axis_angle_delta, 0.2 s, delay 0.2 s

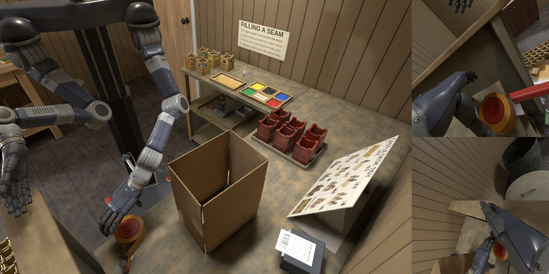R 542 -186 374, 56 80 -19, 66 -58 -48, 30, tips 56 104 74, 27 144 97, 4 153 102, -18 145 98, -39 123 85. L 577 -41 124, 10 -18 -98, -47 86 -21, 96, tips 15 24 116, 21 -118 116, 4 -118 118, -13 -119 114, -27 -109 99. Base. Camera 1064 118 862, -70 23 -67, 34 94 -3

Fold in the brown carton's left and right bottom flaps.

right position: 0.0 0.0 0.0; gripper: 3.0; thumb: 0.0 0.0 0.0; index: 0.0 0.0 0.0; middle: 0.0 0.0 0.0; ring: 0.0 0.0 0.0
left position: 0.0 0.0 5.4; rotation: -0.09 0.93 -0.35 0.2; thumb: 0.0 0.0 0.0; index: 0.0 0.0 0.0; ring: 0.0 0.0 0.0; little: -0.1 -0.3 -0.3
base: 0.0 0.0 0.0
